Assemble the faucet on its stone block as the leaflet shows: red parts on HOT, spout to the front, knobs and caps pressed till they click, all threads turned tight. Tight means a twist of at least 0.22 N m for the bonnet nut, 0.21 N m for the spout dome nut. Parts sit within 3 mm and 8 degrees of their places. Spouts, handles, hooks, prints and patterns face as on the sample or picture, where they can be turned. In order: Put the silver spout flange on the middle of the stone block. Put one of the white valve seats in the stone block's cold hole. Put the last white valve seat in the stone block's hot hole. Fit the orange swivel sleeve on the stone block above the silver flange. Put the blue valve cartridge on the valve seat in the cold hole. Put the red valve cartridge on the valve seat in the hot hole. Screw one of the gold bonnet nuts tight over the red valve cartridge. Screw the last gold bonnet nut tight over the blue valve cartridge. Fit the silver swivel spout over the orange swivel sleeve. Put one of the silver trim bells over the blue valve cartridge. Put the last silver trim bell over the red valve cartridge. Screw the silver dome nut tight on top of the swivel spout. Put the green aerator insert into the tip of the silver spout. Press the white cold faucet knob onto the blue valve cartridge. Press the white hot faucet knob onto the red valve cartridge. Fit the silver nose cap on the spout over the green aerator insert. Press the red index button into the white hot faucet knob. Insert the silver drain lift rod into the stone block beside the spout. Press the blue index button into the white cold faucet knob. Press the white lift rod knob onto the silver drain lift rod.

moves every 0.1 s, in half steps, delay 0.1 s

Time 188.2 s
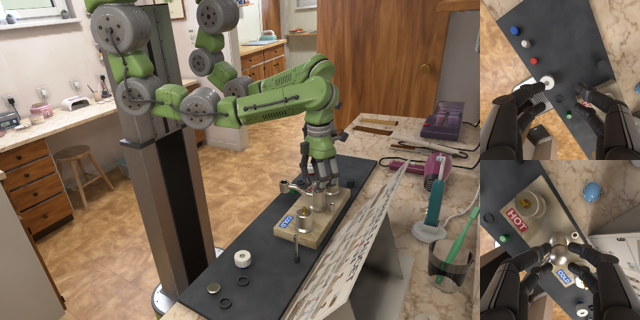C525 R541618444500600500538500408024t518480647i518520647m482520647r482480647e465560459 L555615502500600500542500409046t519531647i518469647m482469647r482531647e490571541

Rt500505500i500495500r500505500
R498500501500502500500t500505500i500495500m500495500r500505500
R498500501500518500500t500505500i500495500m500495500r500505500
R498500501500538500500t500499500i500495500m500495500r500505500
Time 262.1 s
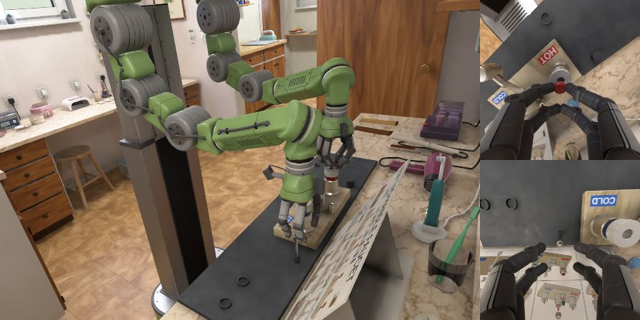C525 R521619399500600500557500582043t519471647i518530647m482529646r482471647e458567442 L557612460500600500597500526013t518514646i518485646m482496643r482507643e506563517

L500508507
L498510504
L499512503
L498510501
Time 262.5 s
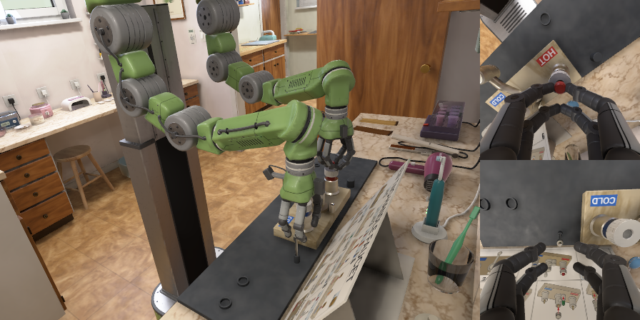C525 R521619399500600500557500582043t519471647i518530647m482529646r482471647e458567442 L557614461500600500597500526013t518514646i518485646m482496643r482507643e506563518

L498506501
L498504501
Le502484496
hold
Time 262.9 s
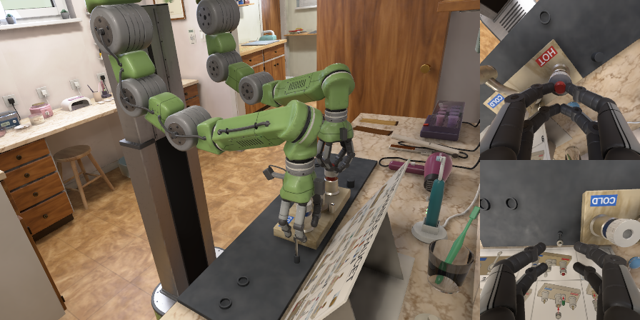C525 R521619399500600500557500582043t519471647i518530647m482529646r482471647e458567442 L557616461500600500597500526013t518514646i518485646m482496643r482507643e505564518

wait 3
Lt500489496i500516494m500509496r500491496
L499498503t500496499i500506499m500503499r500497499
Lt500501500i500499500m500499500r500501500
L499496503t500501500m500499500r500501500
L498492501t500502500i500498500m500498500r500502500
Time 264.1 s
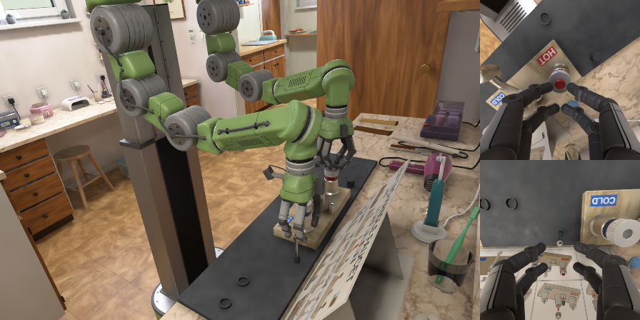C525 R521619399500600500557500582043t519471647i518530647m482529646r482471647e458567442 L557613461500600500597500526021t518518646i518481646m482492643r482510644e505562518

L499494503t500501500m500491502r500507502
Lt500501500m500492502r500506502
Lt500501500r500504501
L498500501t500497500i500502500m500500501r500499501
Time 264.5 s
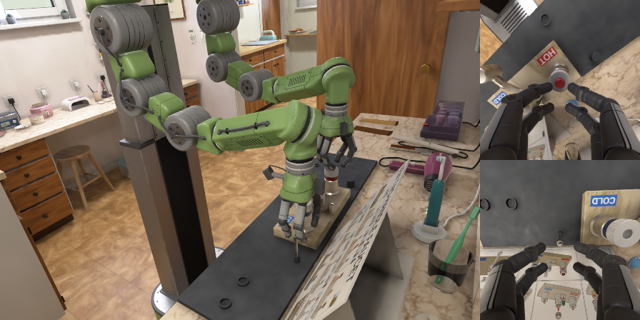C525 R521619399500600500557500582043t519471647i518530647m482529646r482471647e458567442 L557612461500600500597500526023t518519646i518481646m482482646r482518646e506562518

Lt500495500i500504500m500503500r500496500
L498500501m500504500r500496500
Lt500495500i500504500m500504500r500496500
L498500501t500495500i500504500m500504500r500496500
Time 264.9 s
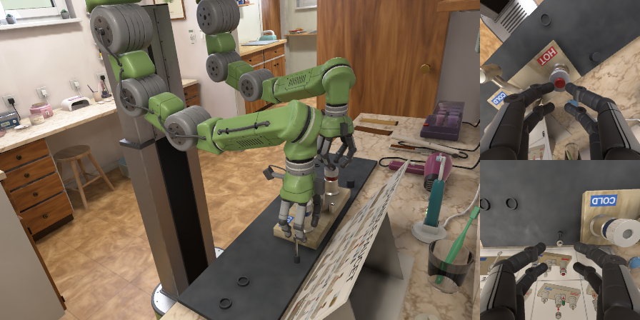C525 R521619399500600500557500582043t519471647i518530647m482529646r482471647e458567442 L557612461500600500597500526015t518514646i518484646m482485646r482515646e506562518

L497504502t500495500i500504500m500504500r500496500
L498506504t500495500i500504500m500504500r500496500
L498510504t500495500i500504500m500504500r500496500
L499512503t500495500i500504500m500504500r500496500
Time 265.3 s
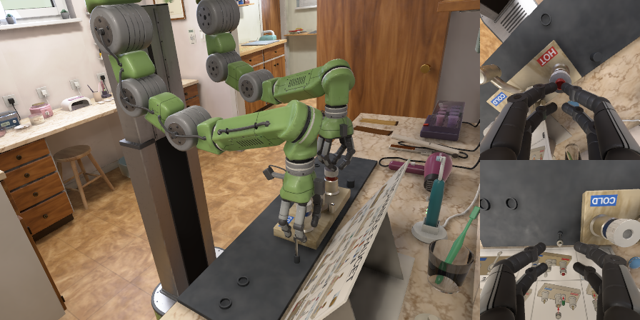C525 R521619399500600500557500582043t519471647i518530647m482529646r482471647e458567442 L557613461500600500597500526004t518508646i518488646m482489646r482510646e505562518

L497514502t500501500i500501500m500504500r500496500
L495522503t500501500i500501500m500504500r500496500
L496528505m500504500r500496500
L496530505t500494498i500509496m500507496r500492496
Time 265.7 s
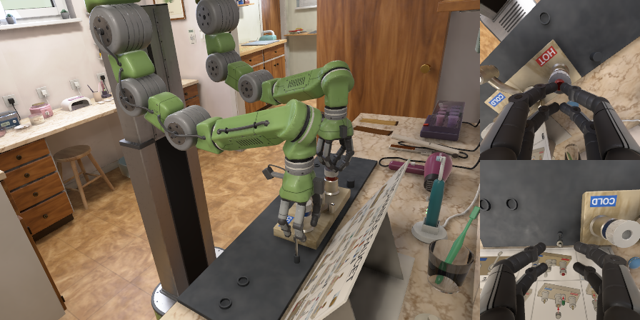C525 R521619399500600499557500582043t519471647i518530647m482529646r482471647e458567442 L557614461501600500597499526003t519507646i518488647m482493647r482507647e505563518

L494532506i500510496m500507496
L493534504
L493536504r500494497
hold
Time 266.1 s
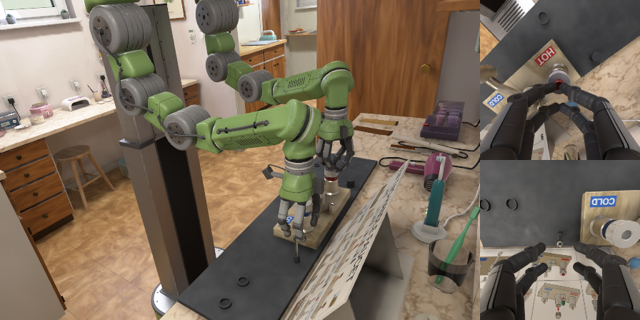C525 R521619399500600499557500582043t519471647i518530647m482529646r482471647e458567442 L557614461502600500597498526003t519506645i518487647m482493646r482505646e506563517

hold
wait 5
R503502498
hold
hold
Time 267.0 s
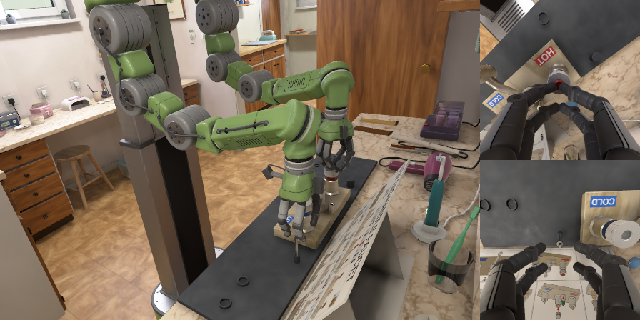C525 R521619399500600499557500582043t519471647i518530647m482529646r482471647e458567442 L557614461502600500597498526003t519506645i518487647m482493646r482506646e506563517

R503500498
hold
R502502499t499503500i500497500m500498500r500503500 L491532505
R502508499t499505500i500495500m500495500r500505500 L493522504t500499500i500508497m500503498r500498498
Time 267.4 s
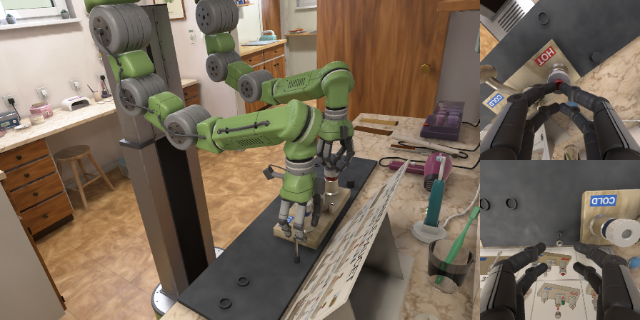C525 R521619399500600499557500582043t519471647i518530647m482529646r482471647e459567442 L557614461502600500597498526003t519506645i518487647m482493646r482506646e506563517

R502514499t500505500i500495500r500505500 L493510504t500504501i500503499m500497500r500504500
R501518497t500505500i500495500m500495500r500505500 L495498503t500508502i500499500m500493501r500508501
R499520498t500505500i500495500m500495500r500505500 L497488502t500508502i500498500m500493501r500508501
R498522501t500505500i500495500m500495500r500505500e500506500 L498488501t500508502i500497501e501488502
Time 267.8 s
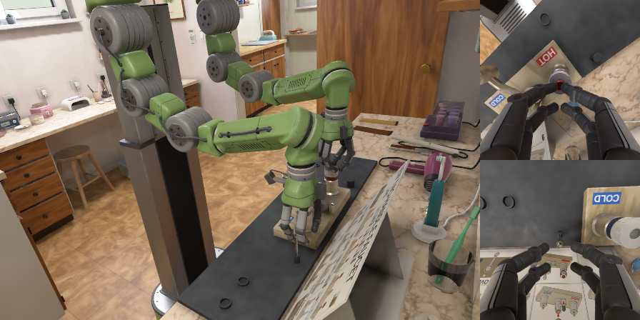C525 R522622398500600500557500582031t518477647i518524647m482524646r482477647e458568442 L557614461500600501597500526007t519510646i518488646m482489646r482511646e506563517

R498522504t500505500i500495500m500495500r500505500e500504500 Lt500503500
R498520504t500505500i500495500m500495500r500505500 Lr500501500
R497518502t500505500i500495500m500495500r500505500 L498498504t500499500
R498510501t500505500i500495500m500495500r500505500
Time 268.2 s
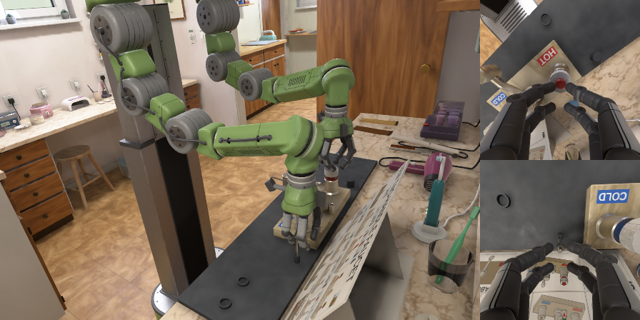C525 R522627398500600500557500582018t518484647i518518647m482518646r482483647e458569442 L557612461500600500597500526014t519515646i518486647m482486646r482515646e505561518

Rt500505500i500495500m500495500r500505500
Rt500505500i500495500m500495500r500505500
Rt500505500i500495500m500495500r500505500
Rt500499500i500500499m500495500r500505500 L498498501
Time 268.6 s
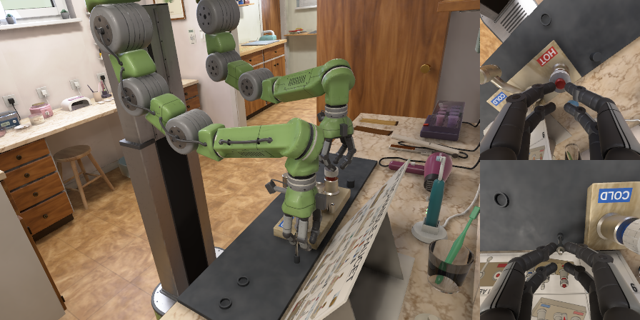C525 R522628398500600500557500582009t518489647i518514647m482512647r482488647e458570442 L557612461500600500597500526013t519514647i518486647m482486646r482515646e505561518

Rm500495500r500506500
Rt500499499m500495500r500506500
Rt500502500i500499500m500497500r500502500
Rt500510496i500488495m500489494r500511494
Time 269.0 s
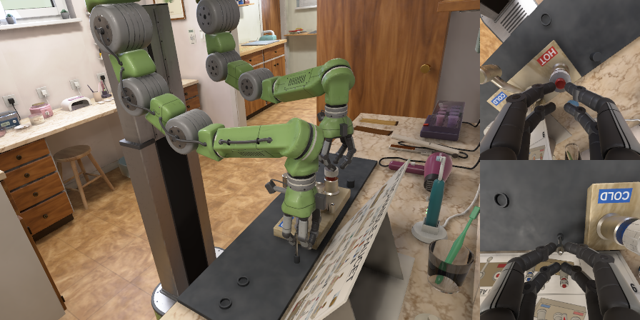C525 R522628398500600500557500582011t518487647i518514646m482508647r482494647e458570442 L557612461500600500597500526013t519514647i518486647m482486646r482515646e505561518

Rt500517492i500476489m500479488r500522487
Rt500519490i500473486m500476485r500525484
Rm500476486r500525485
Rt500518491i500473487m500476486r500525485
R498498504t500519490i500473486m500475485r500525484
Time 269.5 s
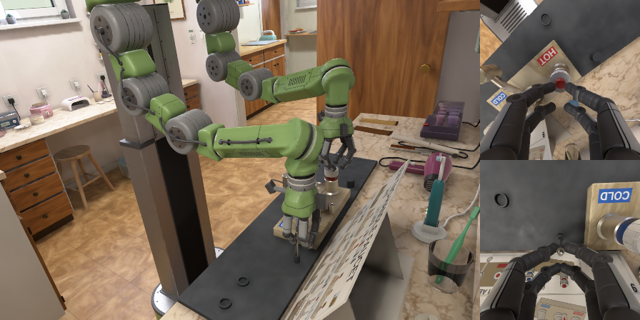C525 R522628398500600500557500582006t518491646i518512646m482506645r482496646e458570442 L557612461500600500597500526013t519514647i518486647m482486646r482515646e505561518

Ri500472485r500526484
Rt500520490m500474484r500526483
Ri500471485r500527483
Rt500520489i500471484m500473483
R497496502
R497490502
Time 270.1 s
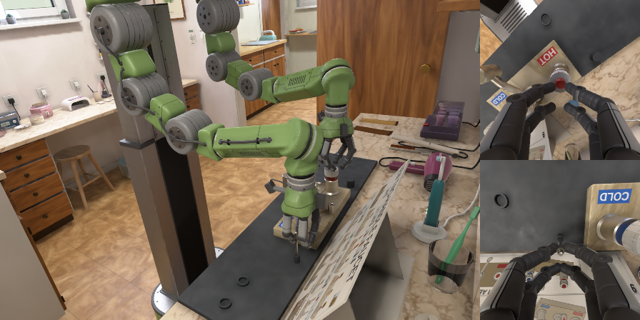C525 R521628398500600500557500582005t518491646i518512646m482506645r482496646e458570442 L557612461500600500597500526013t519514647i518486647m482486646r482515646e505561518

R498484501
R499480503
R499474503
R498464501
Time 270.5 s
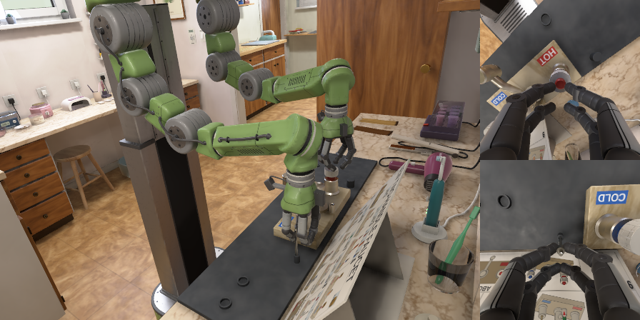C525 R521625398500600500557500582005t518491646i518512646m482506645r482496646e458569443 L557612461500600500597500526013t519514647i518486647m482486646r482515646e505561518

R498452501
R499440503
R499434503
R498434501
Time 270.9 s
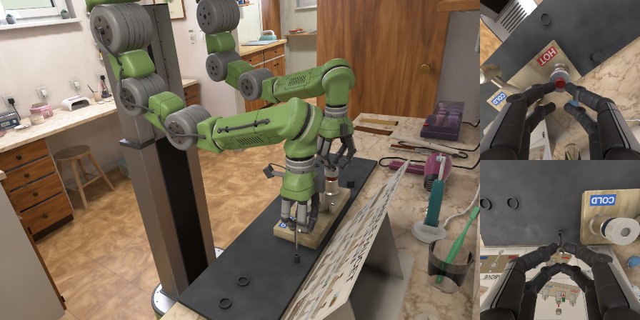C525 R521616398500600499557500582005t518491646i518512646m482506645r482496646e458566442 L557612461500600500597500526013t519514647i518486647m482486646r482515646e505561518

R498442501
R499456503
R499472503
hold
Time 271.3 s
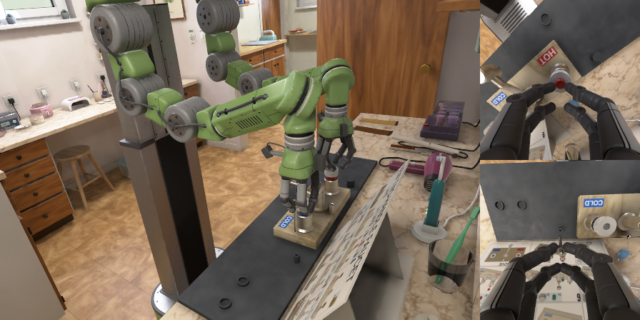C525 R521604398500600499557500582005t518491646i518512646m482506645r482496646e459561441 L557612461500600500597500526013t519514647i518486647m482486646r482515646e505561518

hold
hold
R498498501
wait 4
R499486503 L499486503t500505500i500495500m500495500r500505500
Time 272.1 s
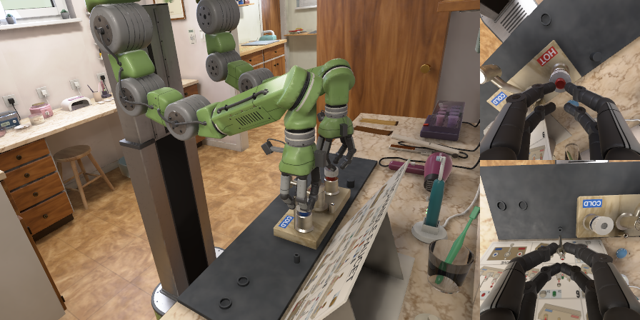C525 R521603398500600500557500582005t518491646i518512646m482506645r482496646e460560441 L557612461500600500597500526013t519514647i518486647m482486646r482515646e505561518

R502472508 L500476509500496500500t500510500i500490500m500490500r500509500
R519464529 L505476534500480500500
R537468553 L512488565500462500500
R556478574 L518506591500448500500
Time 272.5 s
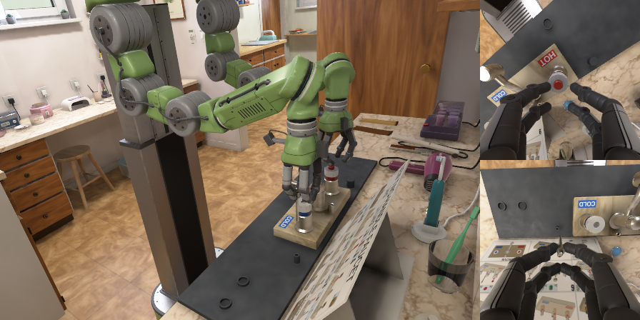C525 R524598402500600500557500582005t518491646i518512646m482505645r482496646e461558442 L558609465500600500594500535030t519523647i518477647m482478646r482522646e505560519

R566494584 L520520604501440502500r500501500
R569504589 L521528610501436502500
R571506588 L520530608500436500500
R568508588 L519528606502436499500
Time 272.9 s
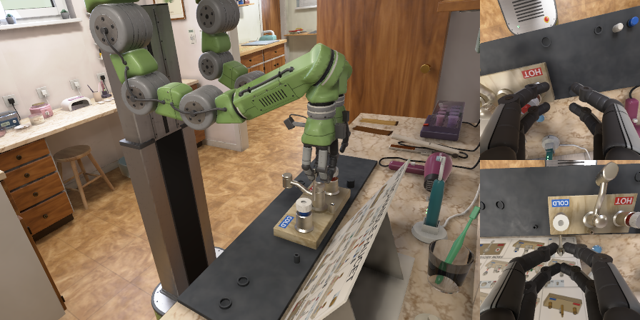C525 R536597417500600499557501582005t518491646i518512646m482506645r482496646e468556447 L561612483500600499574501567033t519524647i518476647m482476646r482524647e502565530

R565514585 L519528606503436501500
R551538570 L521526605503436501500
R538560550 L519528606502436499500
R520558528 L519528606502436499500
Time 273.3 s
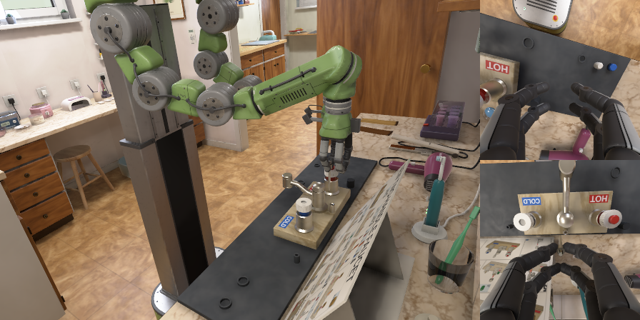C525 R551603435499600499557501582005t518491646i518512646m482506645r482496646e477557453 L567619508500600500530500595033t519524647i518476647m482476646r482524647e498571539

R505540509 L518528605500436500500
R497520499 L518526605502436499500
L517528603502438499500
R496500498 L518536591502446499500
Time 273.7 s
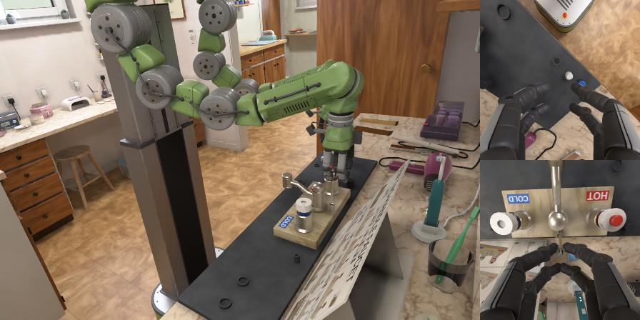C525 R553610437500600500557501582005t518491646i518512646m482506645r482496646e478560454 L571625531500600499484501599033t519524647i518476647m482476646r482524647e496575544

L513548575502454499500
L507546544502472499500
L501536518
L499518503502498499500
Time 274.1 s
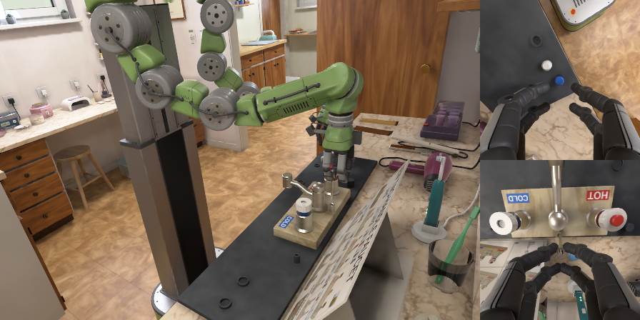C525 R553610437500600499557501582005t518491646i518512646m482506645r482496646e478560454 L574634544500600499458500591033t519524647i518476647m482476646r482524647e497578547

hold
hold
hold
hold
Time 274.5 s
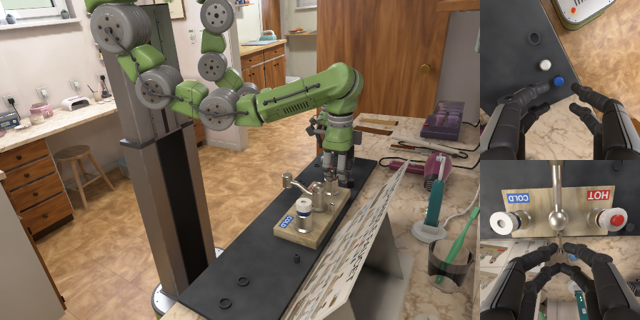C525 R553610437500600500557500582005t518491646i518512646m482506645r482496646e478560454 L574636544500600500457500591033t519524647i518476647m482476646r482524647e497579547

hold
R497498499
R496498498
hold
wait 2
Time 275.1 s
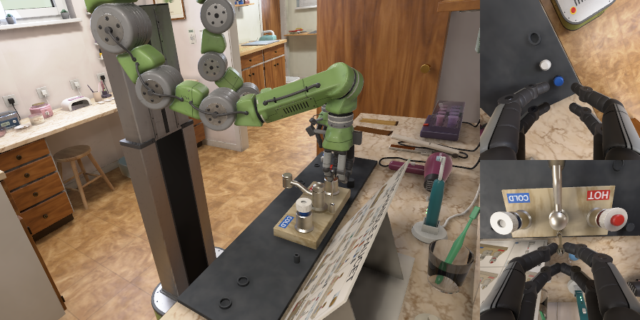C525 R553610437500600499557500582005t518491646i518512646m482506645r482496646e478560454 L574636544500600500458500591033t519524647i518476647m482476646r482524647e497579547

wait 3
R496500498t500519490i500470483
R494504497
R494508497
R495510499
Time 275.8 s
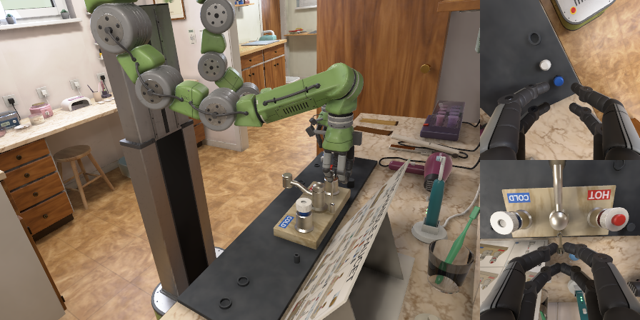C525 R553611437500600499557500582005t518491646i518512646m482506645r482496646e478561454 L574636544500600500458500591033t519524647i518476647m482476646r482524647e497579547

R497512499
R497512499502500499500
R497512499
R497512499
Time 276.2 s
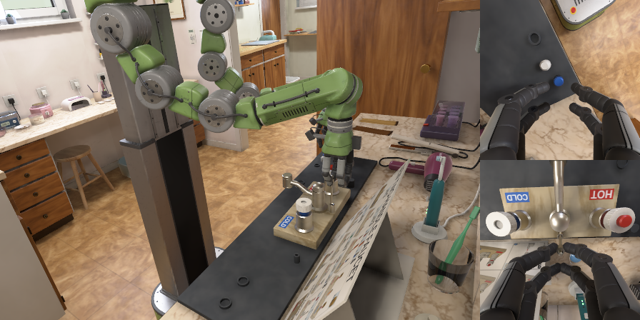C525 R552614436500600500557500582005t518491646i518512646m482506645r482496646e478562454 L574636544500600500458500591033t519524647i518476647m482476646r482524647e497579547

hold
hold
hold
R496504500e502512499 Le504512500
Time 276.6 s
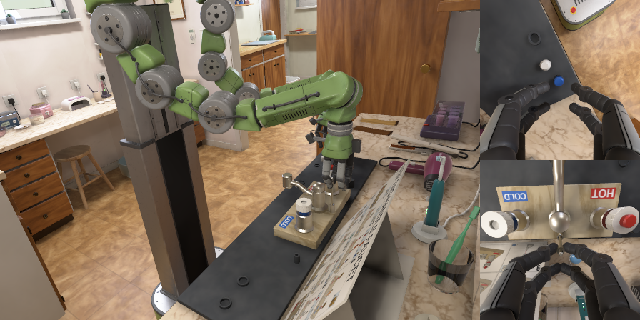C525 R552615436500600500557500582005t518491646i518512646m482506645r482496646e477562454 L574636544500600500458500591033t519524647i518476647m482476646r482524647e497579547

R497512499
R497516499
R499512498
R496516500
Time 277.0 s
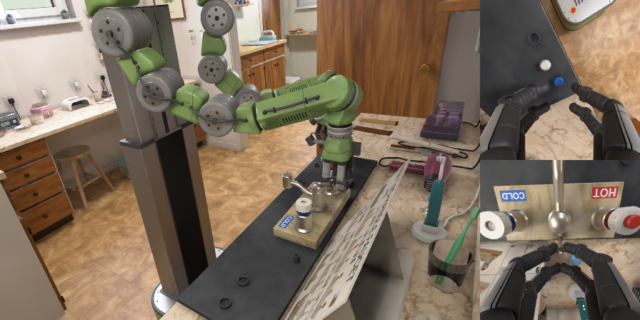C525 R553617436500600500557500582005t518491646i518512646m482506645r482496646e477564454 L574636544500600500458500591033t519524647i518476647m482476646r482524647e497580547

R496512500
R497506502
hold
hold
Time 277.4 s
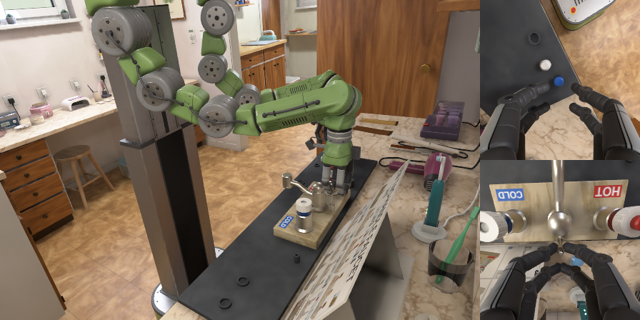C525 R552620437500600500557500582005t518491646i518512646m482506645r482496646e477565454 L574636544500600500458500591033t519524647i518476647m482476646r482524647e497580547

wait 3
R497498499
hold
hold
R497500499t500510496i500484493m500486493r500515493 L499506498
Rt500500499i500499500m500499500r500501500 L498516497
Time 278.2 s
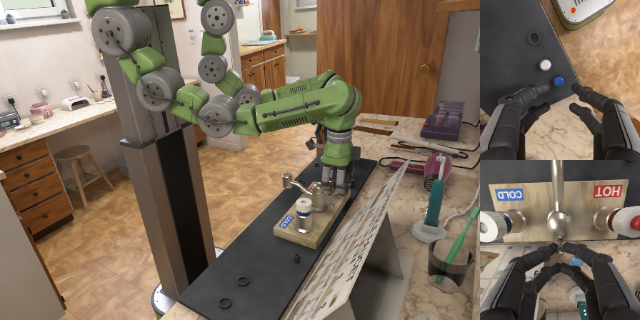C525 R552620437500600500557500582005t518491646i518512646m482506645r482496646e477565454 L574636544500600500458500591033t519524647i518476647m482476646r482524647e497580547

Rt500499500i500501500m500501500r500499500 L498524497
Rt500499500i500502500m500501500r500499500 L498526497
Rt500499499m500501499r500499499 L499522498
Rt500498499i500502499m500502499r500498499 L497518499
